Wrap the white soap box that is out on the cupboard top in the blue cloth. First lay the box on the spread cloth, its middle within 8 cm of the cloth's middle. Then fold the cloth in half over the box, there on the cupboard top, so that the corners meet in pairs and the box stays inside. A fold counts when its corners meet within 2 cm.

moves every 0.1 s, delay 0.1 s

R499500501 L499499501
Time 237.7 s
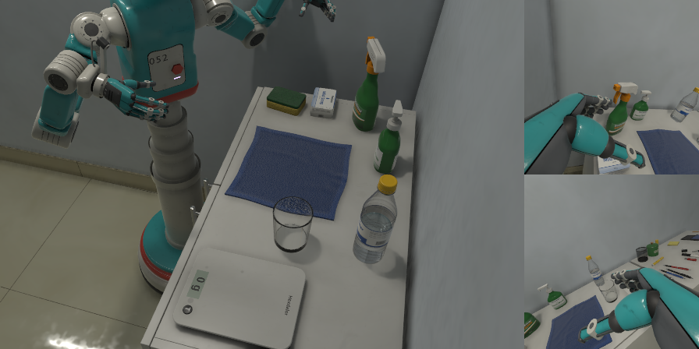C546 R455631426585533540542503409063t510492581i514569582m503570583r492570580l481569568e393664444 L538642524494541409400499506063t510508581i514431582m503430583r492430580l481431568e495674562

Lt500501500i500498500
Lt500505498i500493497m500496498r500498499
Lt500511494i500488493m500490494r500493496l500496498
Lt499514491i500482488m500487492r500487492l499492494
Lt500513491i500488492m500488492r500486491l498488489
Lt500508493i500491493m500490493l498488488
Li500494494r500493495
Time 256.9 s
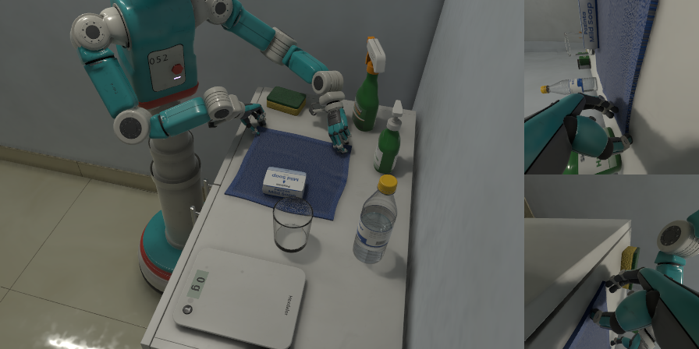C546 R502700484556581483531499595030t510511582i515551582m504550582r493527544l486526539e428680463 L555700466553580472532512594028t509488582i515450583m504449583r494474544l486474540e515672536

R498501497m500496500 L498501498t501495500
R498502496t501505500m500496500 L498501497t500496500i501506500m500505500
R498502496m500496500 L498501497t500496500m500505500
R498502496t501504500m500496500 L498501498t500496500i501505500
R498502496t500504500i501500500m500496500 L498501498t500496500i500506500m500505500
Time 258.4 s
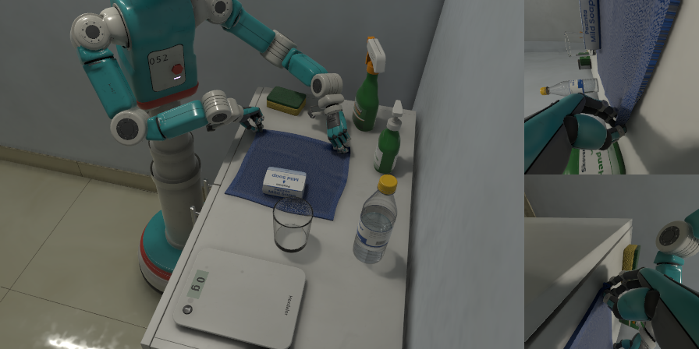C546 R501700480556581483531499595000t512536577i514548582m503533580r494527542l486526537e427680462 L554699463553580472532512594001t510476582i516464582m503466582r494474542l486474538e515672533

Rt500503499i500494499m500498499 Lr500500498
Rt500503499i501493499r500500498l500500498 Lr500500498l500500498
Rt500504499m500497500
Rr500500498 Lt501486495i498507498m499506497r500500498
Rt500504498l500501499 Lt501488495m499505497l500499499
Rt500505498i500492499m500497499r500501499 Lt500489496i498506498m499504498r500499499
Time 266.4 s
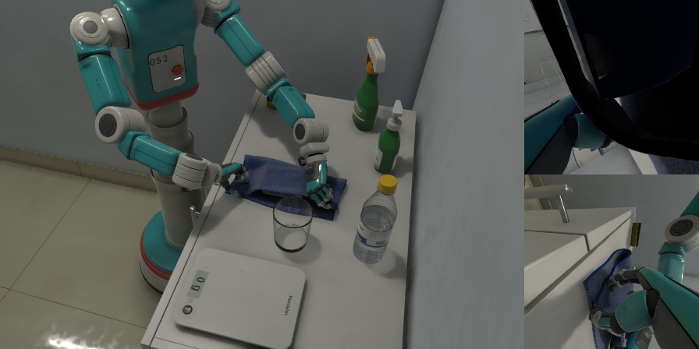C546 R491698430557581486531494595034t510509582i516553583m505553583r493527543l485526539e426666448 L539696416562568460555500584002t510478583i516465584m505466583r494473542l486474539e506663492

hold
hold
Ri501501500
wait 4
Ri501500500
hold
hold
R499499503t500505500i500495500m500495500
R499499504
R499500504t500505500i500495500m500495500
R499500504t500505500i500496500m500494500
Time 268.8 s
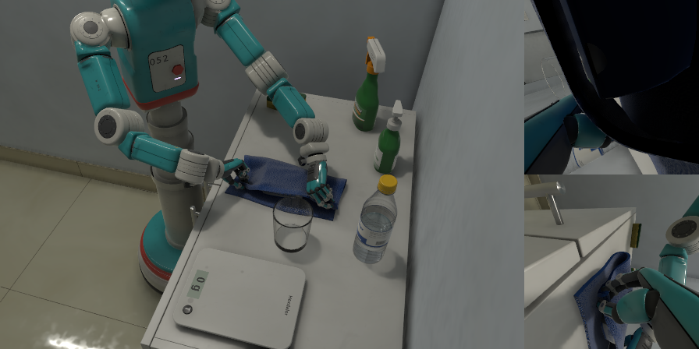C546 R492699434557581486531494595004t510524582i515539582m504537582r493527543l486526539e425668449 L539696416562568460555500584002t510478583i516465584m505466583r494473542l486474539e506663492

Rr500500498
Rr500500498l500500498
R498499501t502517493
R497496501r500500498 L496498502
R496493501l500500498 L494499502
R493492501t502516493r500500498 L493499501
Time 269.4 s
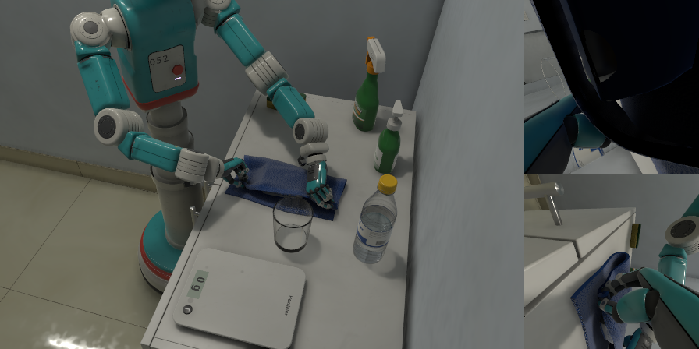C546 R492698434557581486531494595002t510525582i515537582m505536583r493527539l486526536e424668448 L539696416562568460555500584002t510478583i516465584m505466583r494473542l486474539e506663492

R491493501 L493498501
R490496501t502515494i499494498m498491496r500501499l500501499 L493498502
R491499501t502514494r500501499 L494498502
R493500501m499492496 L495499502
R495501502t502513495i499495498m500492496r500501499
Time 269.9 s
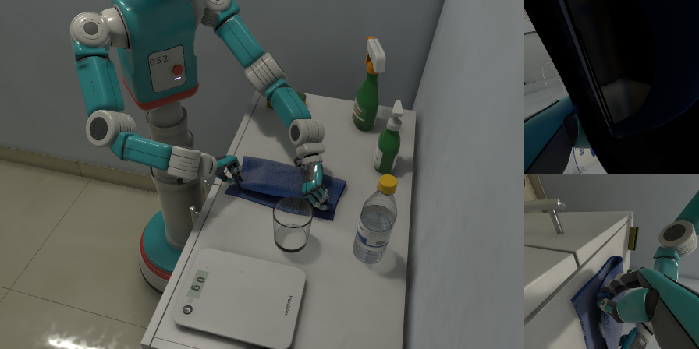C546 R488696434557581486531494595001t509525582i515537582m503536583r493527537l486527534e420669448 L537696416562568460555500584002t510478583i516465584m505466583r494473542l486474539e505664492

R496501501t502512495
Ri499496499m499493497
Rt501511496
R499499502t501510496
Rt501509497m499494497
Rt501508497i500497499
R498499501t501507498i500499499m499496498r500500501l500500501 Lt500497499i500501499m499500500r500500501
R498499500t500499499i500504500m499503499l500500502 L497497502t500503499i500495500m500494500
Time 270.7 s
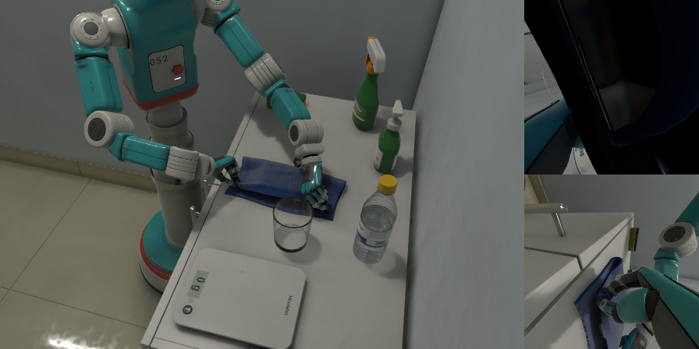C546 R487697434557581486531494595002t510525582i515537582m505536583r493528537l486527534e419669448 L537697415562568460555500584002t510478583i516465584m505466583r494473542l486474539e505664492

R498499499t500491500i500511500m500511499r500499503l501498503 Lt500508499i500488499m500487500
R498499499t500487500i500512500m500513499r500499504l500499503 Lt500510500i500487500m500486500
R498499499t500488500m500512500r500499503 L498498502i500490499
R498499499t500493500m500506500l500500501
R498499499t500498500r500500501l500500501 L497497501t500502500
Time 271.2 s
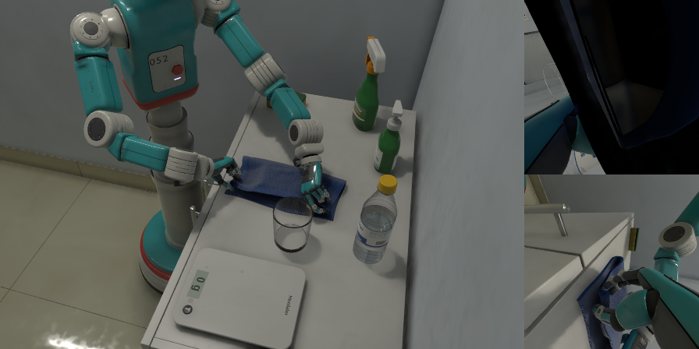C546 R487697433557581486531494595024t510514582i516548582m504548582r494527541l485526537e419669447 L537696415562568460555500584024t510486582i516452583m504452583r494473543l486474539e505664492

R498499499r500499502l501499502
R497495500 L498493502
R496487500r500500501l500500501 L499485503
R494478501r500500501 L497476505
R491470502 L493469508
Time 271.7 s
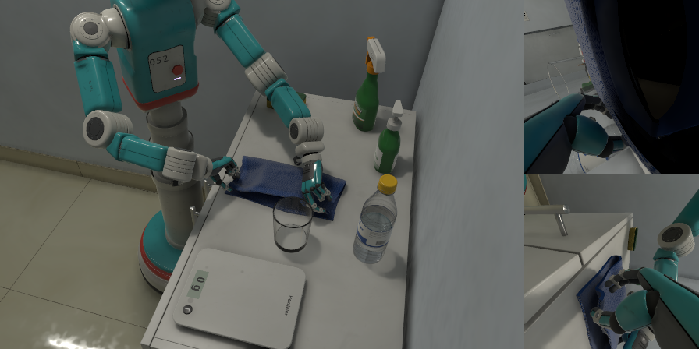C546 R486694432557581486531494595028t510512582i516550582m504550582r494526543l486525539e419668447 L537693415562568460555500584027t510488582i516451582m504450583r494473543l486474539e506664492

R488466505 L487467512
R485466507 L481470516
R483470508 L479475517
R484476507 L481479515
R488484505 L487486511
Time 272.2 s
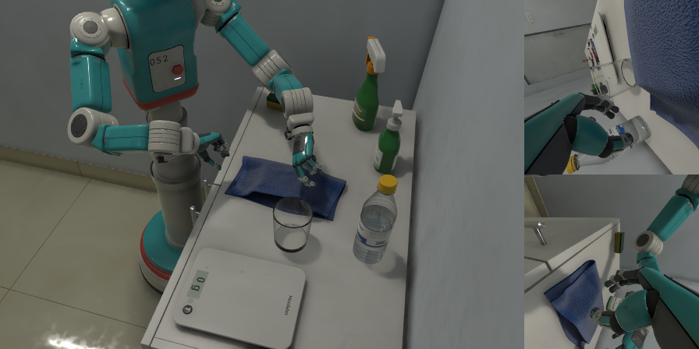C546 R480678434557581486532494595028t510512582i516550582m504550582r494526543l486526539e412665443 L530678421562568460555500584027t510488582i516450582m504450583r494473543l486474539e510666500

R494493503 L494494506
L498498502
hold
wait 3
R500499501
hold
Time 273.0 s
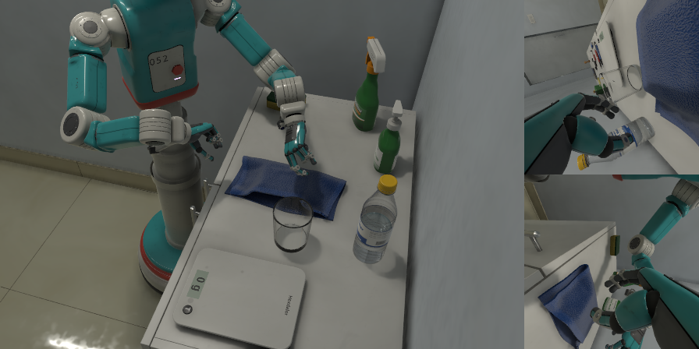C546 R477674435557581486531494595028t510512582i516550582m504550582r494526543l486526539e409664442 L527675424562568460555500584027t510488582i516450582m504450583r494473543l486474539e511667502

hold
R499500501
hold
hold
hold
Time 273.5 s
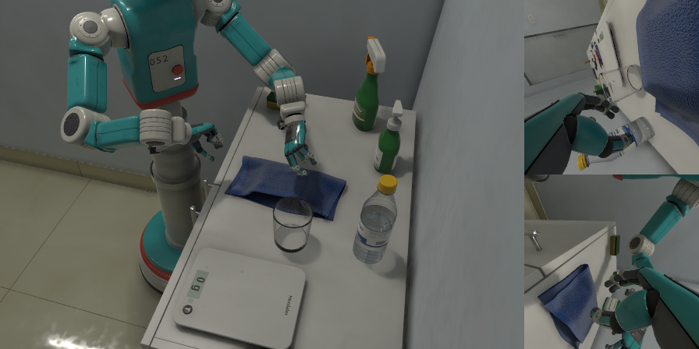C546 R477674435557581486531494595028t510512582i516550582m504550582r494526543l486526539e410664442 L527675424562568460555500584027t510488582i516450582m504450583r494473543l486474539e511667502

hold
hold
hold
hold
hold
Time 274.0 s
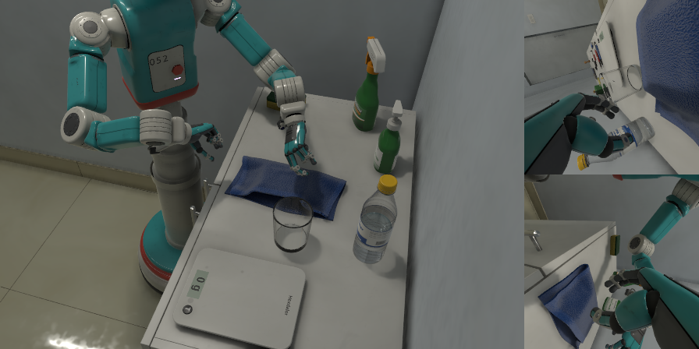C546 R477674435557581486531494595028t510512582i516550582m504550582r494526543l486526539e410664442 L527675424562568460555500584027t510488582i516450582m504450583r494473543l486474539e511667502

done
